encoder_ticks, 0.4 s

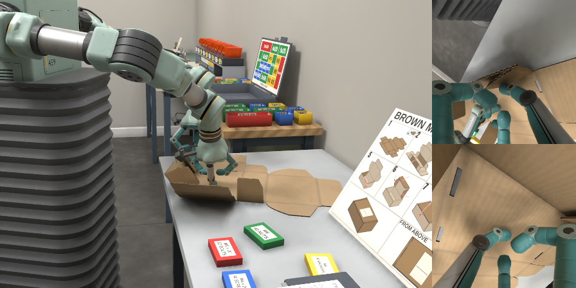R joints 86 9 -122 77 112 -51 -12, 530 16 11, 4 25 -97, -1 97 25, 13, tips 0 5 143, 17 10 108, -16 10 108. L joints 60 39 -76 105 103 -87 -3, 449 106 49, -4 -34 -94, 0 94 -34, 10, tips 0 -1 146, 17 -10 109, -16 -9 108. Torso joints 362. Base. Camera 703 -1127 478, -14 95 -29, 99 15 2
3029,2153,665,2923,3326,1465,1908,13,0,5,143,17,10,108,-16,10,108,2733,2489,1180,3240,3223,1053,2013,10,0,-1,146,17,-10,109,-16,-9,108,362,0,0,2048

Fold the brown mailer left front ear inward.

3012,2144,656,2903,3320,1464,1904,32,0,-33,157,17,10,108,-16,10,108,2749,2500,1185,3268,3232,1042,2033,10,0,0,147,17,-10,109,-16,-9,108,362,0,0,2048
